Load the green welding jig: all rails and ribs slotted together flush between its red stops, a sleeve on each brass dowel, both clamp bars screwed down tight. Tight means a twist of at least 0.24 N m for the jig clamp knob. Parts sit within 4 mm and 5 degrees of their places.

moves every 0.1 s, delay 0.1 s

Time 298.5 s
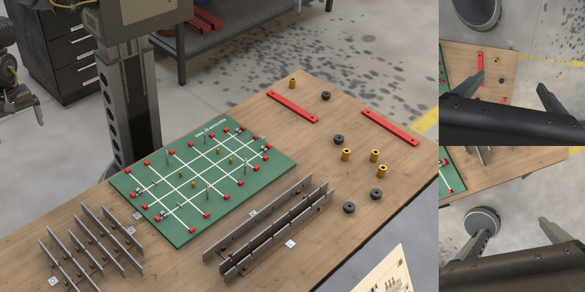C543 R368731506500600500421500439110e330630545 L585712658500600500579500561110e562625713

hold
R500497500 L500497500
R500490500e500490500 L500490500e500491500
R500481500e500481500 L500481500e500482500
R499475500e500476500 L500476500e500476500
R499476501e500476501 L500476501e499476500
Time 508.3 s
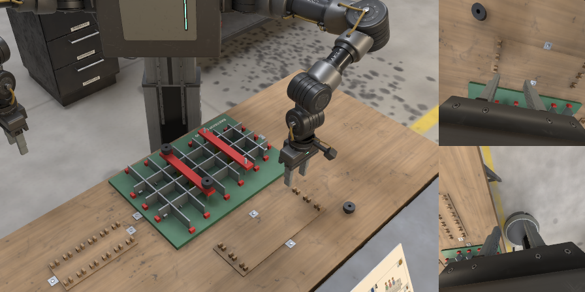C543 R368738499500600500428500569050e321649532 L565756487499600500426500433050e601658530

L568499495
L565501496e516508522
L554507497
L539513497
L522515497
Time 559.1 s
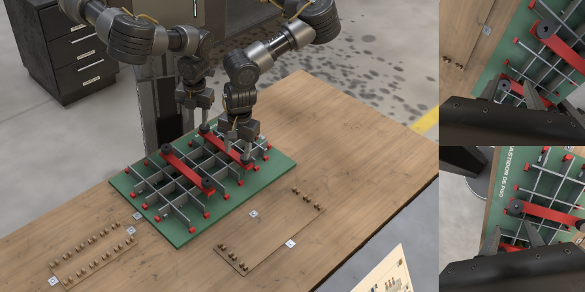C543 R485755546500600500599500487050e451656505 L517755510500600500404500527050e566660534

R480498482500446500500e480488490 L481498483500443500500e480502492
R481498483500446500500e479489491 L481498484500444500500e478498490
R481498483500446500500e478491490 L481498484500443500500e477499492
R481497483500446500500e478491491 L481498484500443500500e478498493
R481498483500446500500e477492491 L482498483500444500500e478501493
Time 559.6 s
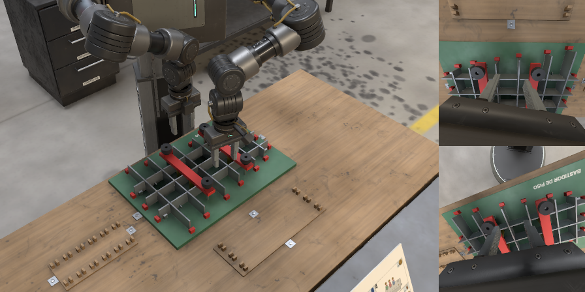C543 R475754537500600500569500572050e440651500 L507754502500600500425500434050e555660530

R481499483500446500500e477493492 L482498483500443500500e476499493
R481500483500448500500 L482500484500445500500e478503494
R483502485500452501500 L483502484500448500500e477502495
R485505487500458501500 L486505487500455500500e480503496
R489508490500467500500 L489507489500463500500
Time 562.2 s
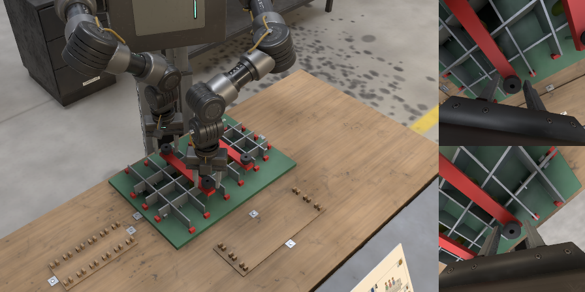C543 R465767527500600500402500481050e431657496 L497768492500600500600500495050e540675527

R500501500500498500460 L500499500499500500460
R500500500500500500464 L500499500500500500460
hold
hold
hold
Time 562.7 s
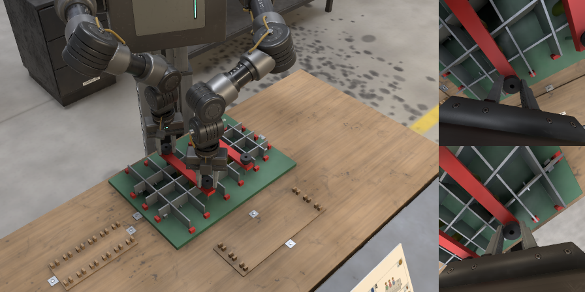C543 R465768527500600500403500478033e431658496 L497768492500600500600500495033e541675527

hold
R500500500500524500500 L499500500500524500500
R500500500500547500500e498503499 L499500500500547500500
R500500500500559500500 L499500500500560500500
R500500500500561500500 L499500500500561500500
R500500500500561500500e497505499 L499500500500561500500e492483498
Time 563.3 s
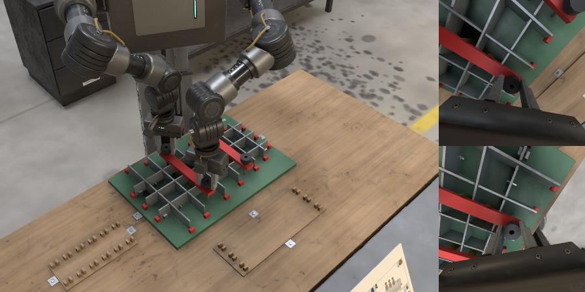C543 R465768527500600500408500538033e430660495 L497768492500600500578500438033e539670526

R500500500500560500500 L499500500500560500500
R500500500500561500500 L499500501500561500500
R500500500500561500500 L499500501500561500500
R500500500500561500500e497506499 L499500501500561500500
R500500500500561500500 L499500501500561500500e497497500
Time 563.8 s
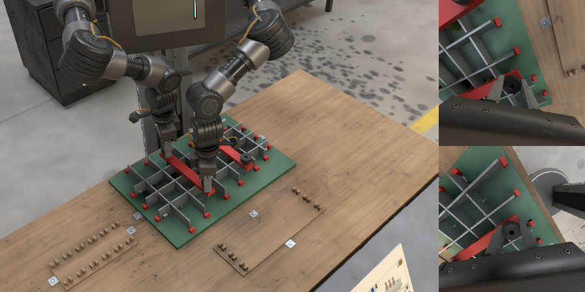C543 R465768527500600500488500599033e428663494 L497768492500600500484500401033e535663526

R500500500500561500500 L499500501500561500500e500501500
R500500500500560500500 L499500501500560500500e499501500
R500500500500561500500 L499500501500561500500e499500500
R500500500500561500500 L499500501500561500500e501501500
R500500500500561500500 L499500501500561500500e500501500
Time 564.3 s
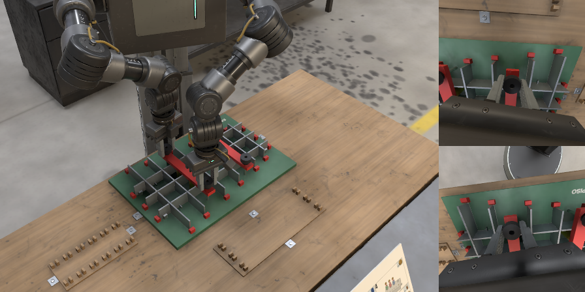C543 R465768527500600500580500560033e426665494 L497768492500600500406500465033e535663526

R500500500500561500500 L499500501500561500500e499500500
R500500500500561500500 L499500501500561500500e500501500
R500500500500561500500 L499500501500561500500e501502500
R500500500500561500500 L499500501500561500500e500500500
R500500500500561500500 L499500501500561500500e499499500
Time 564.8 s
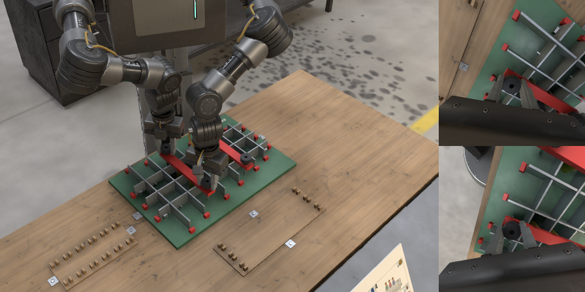C543 R465768527500600500592500460033e424668493 L497768492500600500423500564033e535663526

R500500500500561500500 L499500501500561500500e500500500
R500500500500562500500 L499500501500561500500e500500500
R500500500500561500500 L499500501500561500500e500501500
R500500500500560500500 L499500501500561500500e500501500
R500500500500561500500 L499500501500561500500
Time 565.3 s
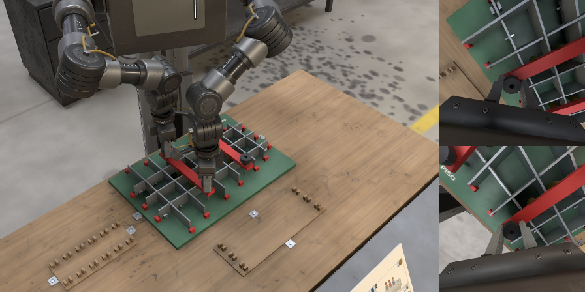C543 R465768527500600500510500401033e423671493 L497768492500600500517500598033e535663526

R500500500500558500500 L499500501500558500500
R500500500500537500500 L499500501500537500500
R500500500500516500500
L499500501500503500500
hold
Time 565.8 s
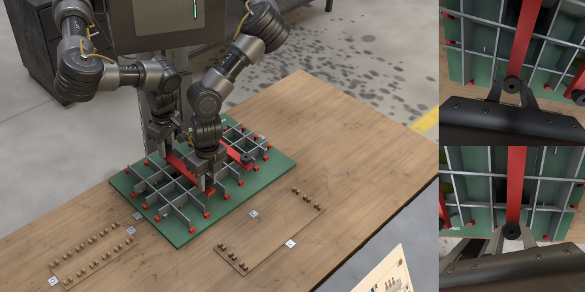C543 R465768527500600500447500415033e422674493 L497768492500600500574500567033e533660526

hold
R500500500500498500510 L499500500500498500510
R500500500500493500500 L499500500500493500500
R500500500500475500500e504494501 L499500500500474500500
R500500501500455500500 L500500500500453500500
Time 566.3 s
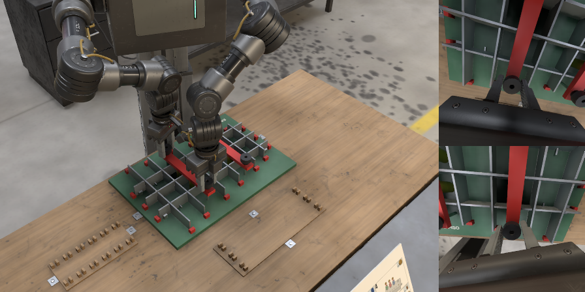C543 R465768527500600500458500409043e422673493 L497768492500600500565500576043e533661526

R500500501500441500500 L501500500500440500500
R501500501500437500500 L501500501500437500500
R501500500500437500500e504493501 L500500501500437500500e506510500
R500500500500438500500 L500500500500436500500e509519500
R499499500500437500500 L500499500500436500500
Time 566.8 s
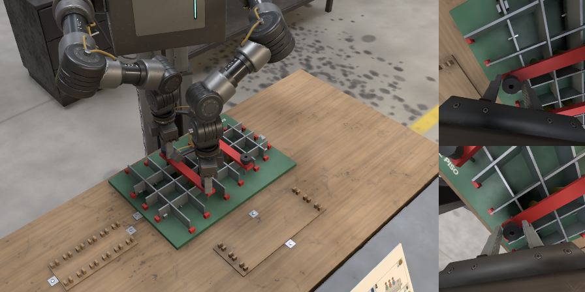C543 R465768527500600500558500419043e424670493 L497768492500600500465500594043e538668526

R499500501500437500500 L500501500500436500500
R500499500500438500500e504493501 L500499499500437500500e503510501
R500500500500437500500 L500501501500436500500e501506500
R500500500500437500500 L500500501500436500500e501501500
R500500500500437500500 L500500501500436500500e501502500
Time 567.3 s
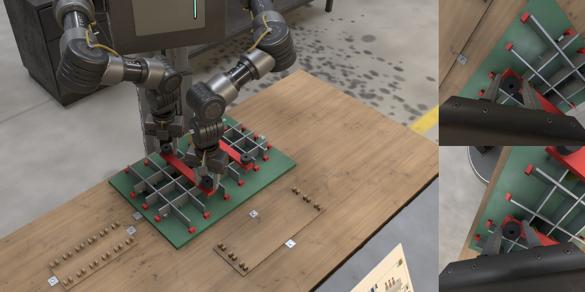C543 R465768527500600500599500514043e426667494 L497768492500600500400500510043e541674527

R500500500500438500500 L500499500500437500500e499499499
R500500500500438500500 L500500500500437500500e498497499
R500500500500437500500 L500500500500436500500e498497499
R500499500500437500500 L500500500500436500500e500502500
R500499500500437500500 L500500500500436500500e500503500
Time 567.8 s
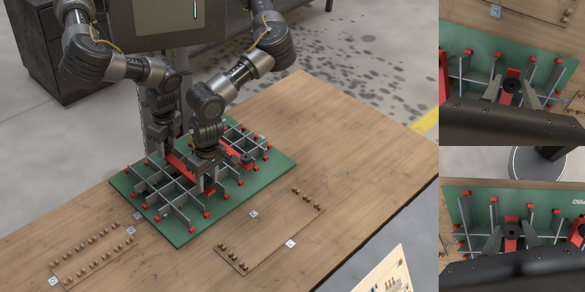C543 R465768527500600500534500594043e428663494 L497768492500600499446500416043e540674527

R500500501501437500500 L500500500501437500500e500502501
R500500500501438500500 L500499500500437500500e499498500
R500500500500438500500 L500500500500436500500e499497500
R500499500500438500500 L500500500500436500500e500501500
R499500501500437500500 L500500501500436500500e500503500
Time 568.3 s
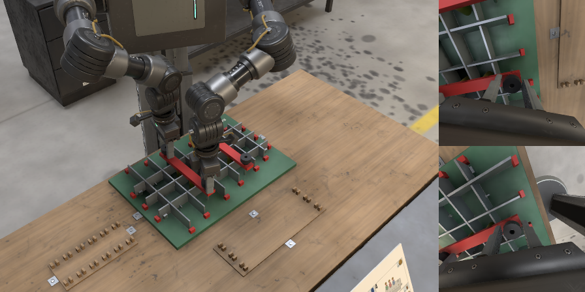C543 R465768527500600500434500575043e430660495 L497768492500600500550500413043e540674526

R500500500501436500500 L500499501500436500500e500500500
R501500500500442500460 L500500500500441500460e500498501
R500500499500462500460 L500500500500462501460
R500499500500489500460 L500500500500489501460
R500500500500522500464 L500500500500522500464
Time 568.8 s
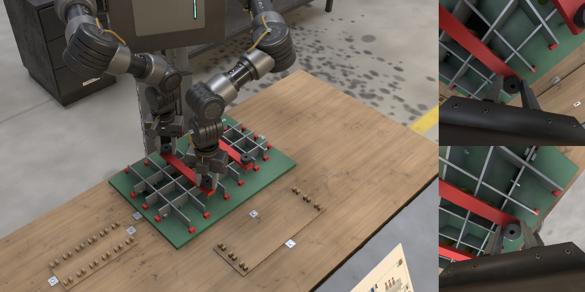C543 R465768527500600500400500508033e431658496 L497768492500600500596500472033e541674527

R500500500500546500500 L499500501500546500500
R500500500500560500500e496505498 L499500501500559500500
R500500500500564500500 L499500501500563500500
R500500500500564500500e497504499 L499500501500564500500e491482499
R500500500500563500500 L499500501500563500500
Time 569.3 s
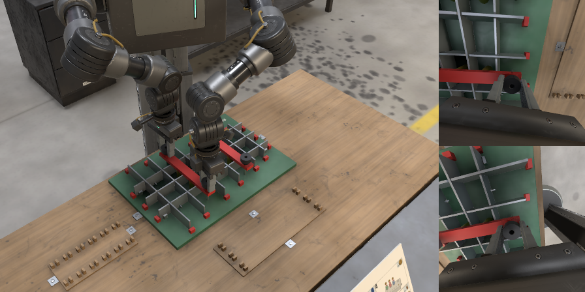C543 R465768527500600500449500586033e429661495 L497768492500600500534500406033e538668526

R500500500500564500500 L499500501500564500500
R500500500500564500500 L499500501500564500500
R500500500499563500500 L499500501500563500500e496496500
R500500500499564500500 L499500500500564500500e498501500
R500500501500563500500 L499500500500563500500e499501500
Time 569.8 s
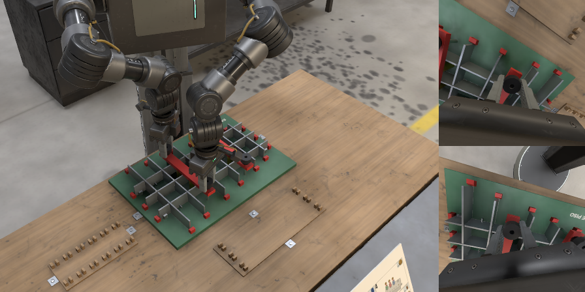C543 R465768527500600500553500585033e427665494 L497768492500600500432500427033e535663526

R500500501500564500500 L499500500499564500500e500500500
R500500501500564500500 L499500500499564500500e502501500
R500500501500564500500 L499500500500564500500e499501500
R500500501500564500500 L499500500500564500500e498500500
R500500501500564500500 L499500500500564500500e501499499
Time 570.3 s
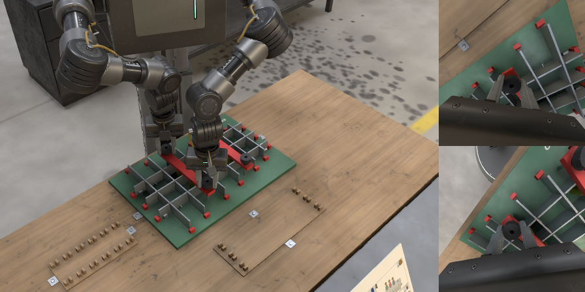C543 R465768527500600500600500490033e425668493 L497768492500600500404500529033e535663526

R500500501500563500500 L499500500500563500500e502501499
R500500501500564500500 L499500500500564500500e499501500
R501500501500564500500 L499500500500564500500e499500500
R501500501500563500500 L499500500500563500500e500501500
R501500501500564500500 L499500500500564500500e500501500
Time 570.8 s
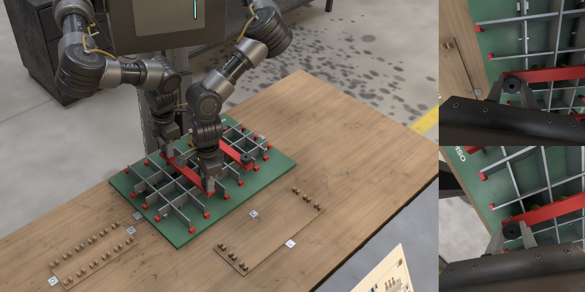C543 R465768527500600500536500407033e423671493 L497768492500600500482500598033e535663526

R501500501500564500500 L499500500500564501500e501500500
R501500501500563500500 L499500501500563501500e499496500
R501500500500560500500 L499500501500560500500
R501500500500540500500 L499500501500540500500
hold
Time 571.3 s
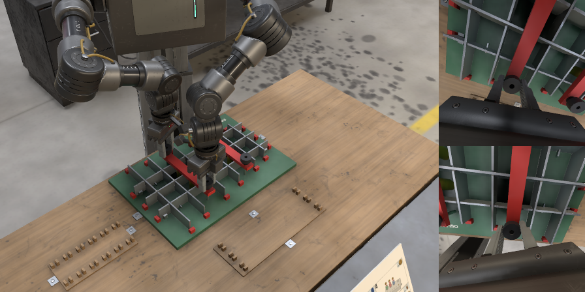C543 R465768527500600500443500418033e422674493 L497768492500600500572500569033e534661526

L499500501500503500500
hold
hold
R501500500500499500510 L499500501500499500510
R501500500500494500500 L499500501500494500500
R500500500500474500500 L499500500500474500500
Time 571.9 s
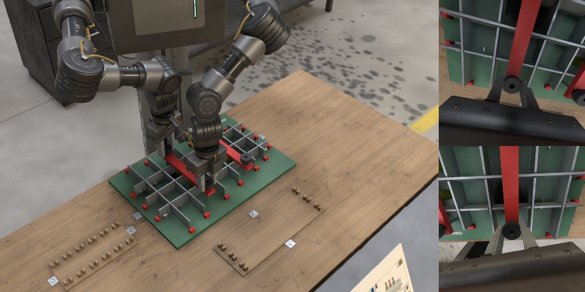C543 R465768527500600500441500419042e422674493 L497768492500600500574500568042e533661526

R500500500500453500500e503492500 L500500499500453500500
R500500500500441500500 L501500500500441500500
R500500501500437500500 L501500500500437500500
R500499501500437500500 L501499500500437500500
R500500500500437500500 L499500500500437500500
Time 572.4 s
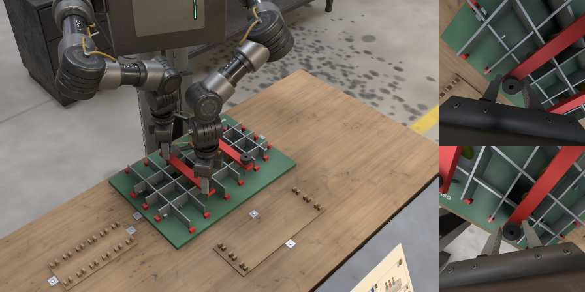C543 R465768527500600500523500403043e423671493 L497768492500600500496500600043e538668526

R499500500500437501500e504492500 L499500500500437500500
R499500500500436500500 L500500500500436500500
R500499500500436500500 L501500501500436500500e504508501
R500500500500436500500 L500500500500436500500
R500500500500436500500e505492501 L500500500500437500500e501502500
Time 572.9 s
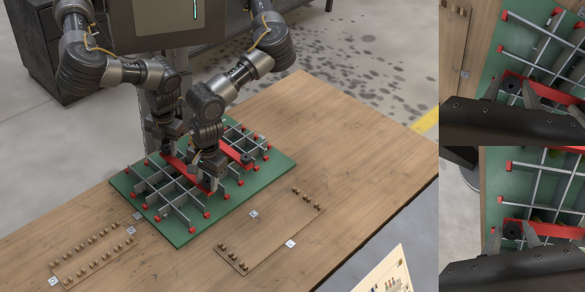C543 R465768527500600500597500476043e425668493 L497768492500600500409500542043e540674527

R500500501500436500500 L500501500500437500500e499498499
R500499500500437500500 L500499500500437499500e497495499
R500500500500437500500 L499499500500436500500e499499500
R500500500500437500500 L500500501500437500500e500500500
R500500500500437500500 L500500500500437500500e500501500
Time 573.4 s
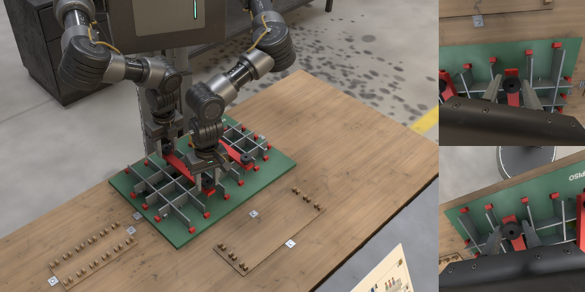C543 R465768527500600500565500576043e427664494 L497768492500600500422500438043e540674527

R500500500500437500500 L500500500500437500500e499501499
R500500500501436500500 L500500500500436500500e500500500
R500499500501436500500 L500500500500436500500e500502500
R500499500500436500500 L500500501500436500500e500501500
R500500500500437500500 L500500501500436500500e499497500
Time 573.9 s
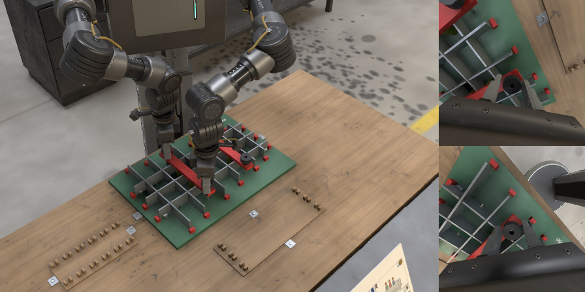C543 R465768527500600500462500592043e429661495 L497768492500600500520500402043e540675527

R500500500500437500500 L501499500500437500500e500499500
R500500500501436500500 L500499500500437501500e501500499
R500500501500440500460 L500500500500440501460e502503500
R500500500500462500460 L500500500500461500460
R501499500500490500460 L500500500500489500461
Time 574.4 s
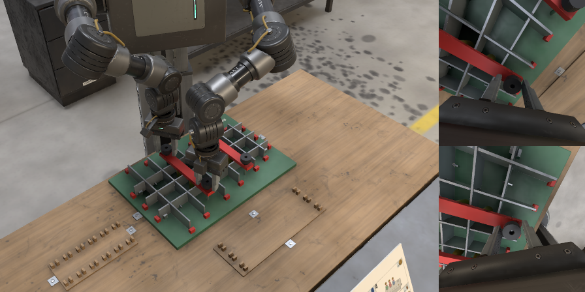C543 R465768527500600500401500512043e431658496 L497768492500600500595500469034e541675527

R500500500500522500500 L499500501500522500500e497491499
R500500500500546500490 L499500501500547500500
R500500500500559500490 L499500501500560500500
R500500500500563500490e497506499 L499500501500564500500
R500500500500563500500 L499500501500563500500
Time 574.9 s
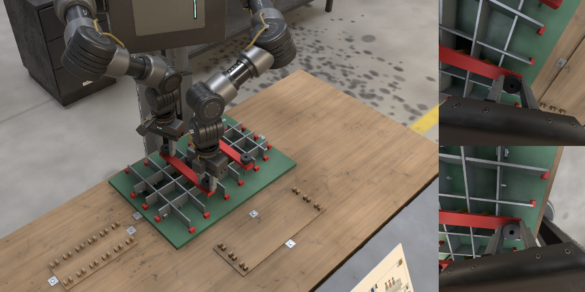C543 R465768527500600500424500565033e429661495 L497768492500600500562500422033e539669526

R500500500499564500500 L499500501500563500500e490481499
R500500500499564500500 L499500501500564500500
R500500500500564500500 L499500501500564499500e494490499
R500500500499564500500 L499500501500564500500e499499500
R500500500499564500500 L499500500500563500500e500501500
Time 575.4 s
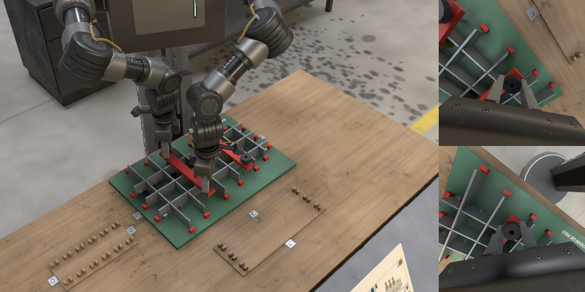C543 R465768527500600501523499597033e427664494 L497768492500600500459500409033e536663526

R500500500499564500500 L499500500500564500500e498500500
R500500500499563500500 L499500500500564500500e499501500
R500500500500563500500 L499500500500564500500e500502500
R500500500500563500500 L499500500500563500500e499501500
R500500501500564500500 L499500500500564500500e498499500
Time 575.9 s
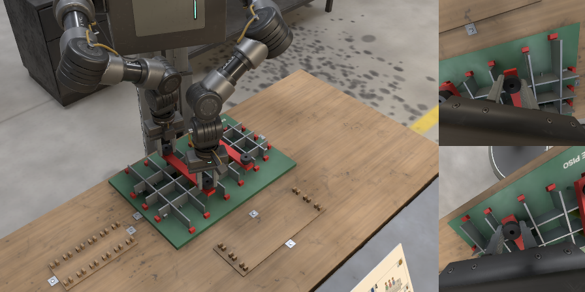C543 R465768527500600500597500523033e425668493 L497768492500600500400500496033e535664526

R500500501500563500500 L499500500500563500500e498499500
R500500501500565500500 L499500500500564500500e502500499
R500500501500564500500 L499500500500563500500e502501499
R500500501500563500500 L499500500500563500500e499502500
R500500501500564500500 L499500500500564500500e499500500
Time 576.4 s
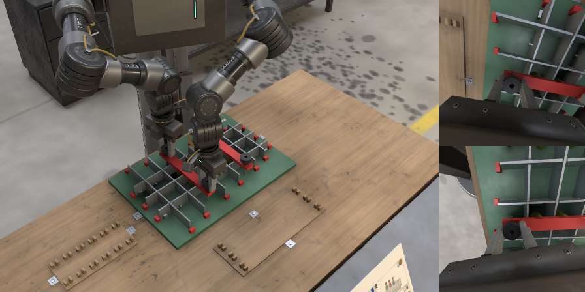C543 R465768527500600500565500424033e423671493 L497768492500600500451500587033e535663526

R500500500500563500500 L499500500500563500500e499499500
R500500500500563500500 L499500500500563500500e499500500
R500500500500563500500 L499500501500563500500
R500500500500559500500 L499500501500559500500
R500500500500539500500e500501500 L499500501500539500500
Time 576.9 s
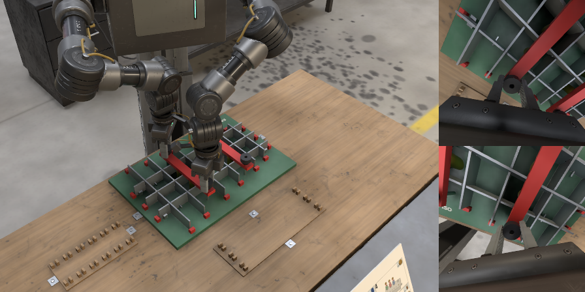C543 R465768527500600500461500408033e422674493 L497768492500600500556500583033e534661526

R500500500500516500500 L499500501500516500500e499500500
hold
hold
hold
R500500500500499500510 L499500501500499500510
R500500500500494500500 L499500501500494500500
